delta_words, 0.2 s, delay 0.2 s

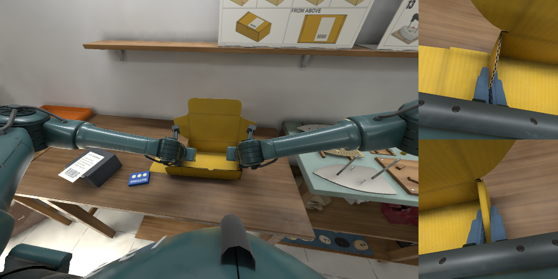R 120 430 380, 6 77 63, 100 -1 -8, 9. L -96 455 404, 10 79 60, 99 0 -16, 2. Base. Head 8 42. Camera 473, 0 67 74, 100 0 0

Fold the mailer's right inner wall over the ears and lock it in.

R right 2 down 7 away 2 tipleft 1 close 2 L left 3 down 19 near 3 tipnear 2 tipleft 1 close 2 B500500500
